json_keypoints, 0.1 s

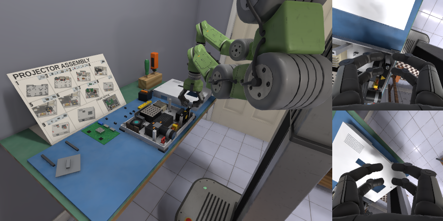R 445 -398 149, 0 0 -100, -70 -72 0, 16, tips 18 -16 130, 18 16 130, -18 16 130, -18 -16 130. L 329 -85 78, -1 -1 -100, -97 -26 1, 16, tips 18 16 131, 18 -16 131, -18 -16 130, -18 16 130. Base. Camera 54 620 506, 43 -73 -53, -84 -54 6
{"right": {"points": [445.7, -398.0, 269.2, 457.6, -385.2, 149.2, 432.7, -410.7, 149.3], "thumb": [18.5, -16.1, 130.4], "index": [18.4, 15.6, 130.2], "middle": [-18.4, 15.7, 130.4], "ring": [-18.4, -16.1, 130.5]}, "left": {"points": [329.6, -84.8, 198.4, 311.0, -90.2, 78.5, 346.0, -80.7, 78.2], "thumb": [18.5, 16.2, 130.7], "index": [18.4, -16.1, 130.8], "middle": [-18.4, -15.9, 130.3], "ring": [-18.4, 15.9, 130.4]}, "base": [0.0, 0.0, 0.000]}

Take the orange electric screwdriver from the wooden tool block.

{"right": {"points": [445.8, -398.0, 269.2, 457.7, -385.2, 149.2, 432.7, -410.8, 149.3], "thumb": [18.5, -16.2, 131.1], "index": [18.4, 15.5, 130.4], "middle": [-18.4, 15.6, 130.6], "ring": [-18.4, -16.0, 130.7]}, "left": {"points": [329.7, -85.0, 210.5, 311.1, -90.3, 90.6, 346.1, -80.8, 90.3], "thumb": [18.4, 16.1, 130.1], "index": [18.4, -16.2, 130.7], "middle": [-18.4, -16.5, 130.2], "ring": [-18.4, 16.0, 130.4]}, "base": [0.1, 0.0, 0.000]}
